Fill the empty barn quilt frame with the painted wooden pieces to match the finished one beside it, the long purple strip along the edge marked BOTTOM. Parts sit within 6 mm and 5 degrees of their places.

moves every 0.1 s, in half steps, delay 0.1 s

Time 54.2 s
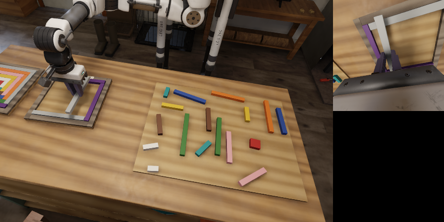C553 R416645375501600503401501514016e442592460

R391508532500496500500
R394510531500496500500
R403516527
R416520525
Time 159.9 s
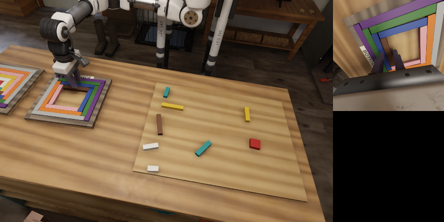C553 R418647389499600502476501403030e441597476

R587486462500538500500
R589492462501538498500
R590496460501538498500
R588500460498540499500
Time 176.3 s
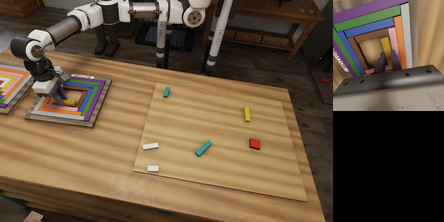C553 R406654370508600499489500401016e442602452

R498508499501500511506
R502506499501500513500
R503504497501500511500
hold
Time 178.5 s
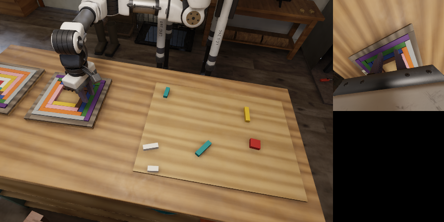C553 R438644370499600500460500408030e441596460

R612500500501528498500
R613500498500530500500
R615500498500530500500
R614502500501528498500
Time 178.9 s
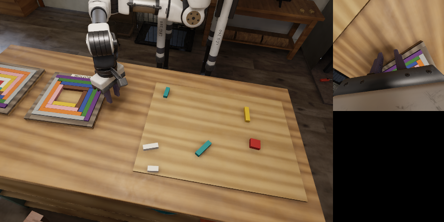C553 R462644370499600500442500419030e442595457

R610502499501528498500
R610500499501530498500
R612500500500530500500e509496451
R612502500500528500500e514494444
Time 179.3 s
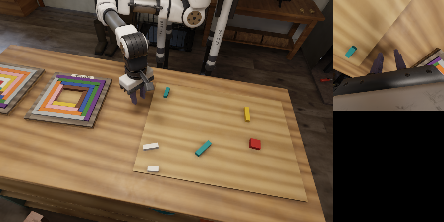C553 R485645370500600500426500433030e443592449

R613502498501528498500
R612500500501530498500
R612500500500530500500
R610502499500530500500
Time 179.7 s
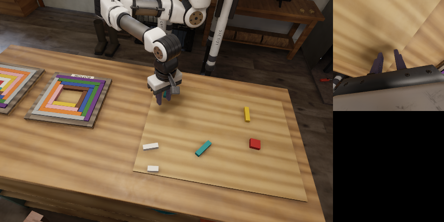C553 R509645370500600500414500449030e448589435

R612502500501528498500
R612500500501528498500
R612500500500528500500
R610502499500530500500e560486419
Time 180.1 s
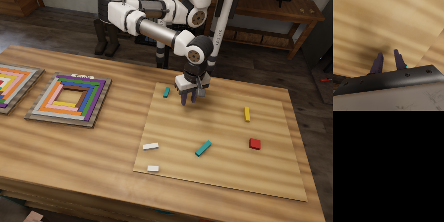C553 R532645370500600500405500468030e458584418

R610502499500530500500e566492419
R613502498501530498500e573488423
R613502498500528500500e581486425
R610504499500528500500e583488432
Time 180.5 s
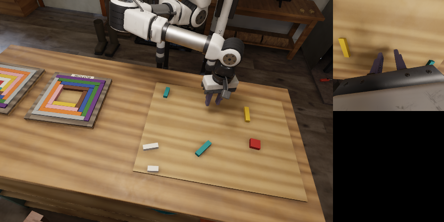C553 R555646370500600501401500489030e473582402

R610508499498528499500
R610514501498528499500
R599518500500526500500
R583524500501522498500
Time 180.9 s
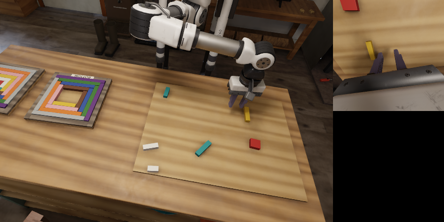C553 R578648370499600500400499509030e492580389

R556528499501514498500
R531526500
R513516499
hold
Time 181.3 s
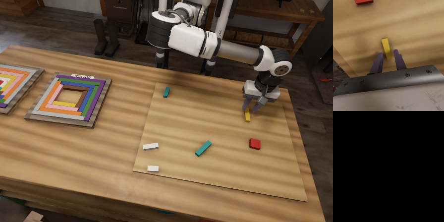C553 R589653370500600500401500517030e500582385

hold
hold
R498506499
R498514499
R498518501
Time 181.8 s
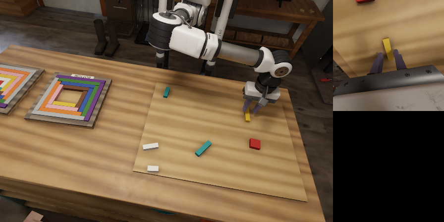C553 R589654370500600500401500517030e500583385

R499518502
R500514500
R500510500
hold
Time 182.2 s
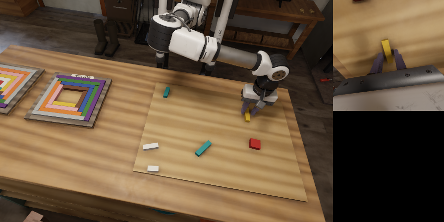C553 R589657370500600500401500517030e500584385

hold
R500500500500498500478
hold
R500500500500500500500
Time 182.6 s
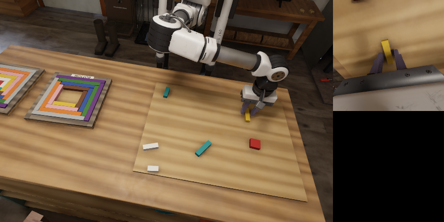C553 R588658370500600500401500516030e500584385

hold
hold
hold
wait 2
R500482500
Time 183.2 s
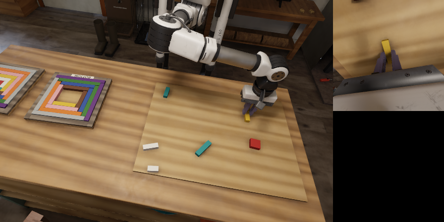C553 R588658370500600500401500516016e500584385

R494464500
R468452502
R436452505
R409462506498498501500
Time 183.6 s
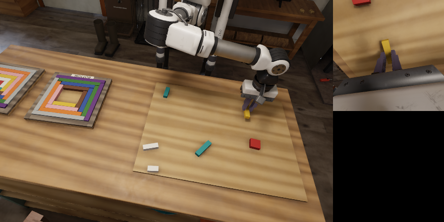C553 R582649370500600500401500516016e493580389

R392474508e405492559
R386486508
R384492507498500499500
R384496507
